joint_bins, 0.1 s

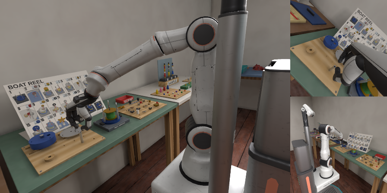R joints -29 -5 119 -28 31 21, 549 259 70, 7 2 -100, 96 27 8, 9, tips 24 44 155, 25 88 157, 9 62 105, -14 57 94, -31 56 84. Torso joints 365. Base. Camera -160 533 426, 66 -69 -30, -74 -67 -8

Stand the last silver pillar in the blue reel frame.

128 130 129 128 125 130 18 128 128 128 128 128 128 128 128 128 128 128 128 128 128 128 128 128 128 128
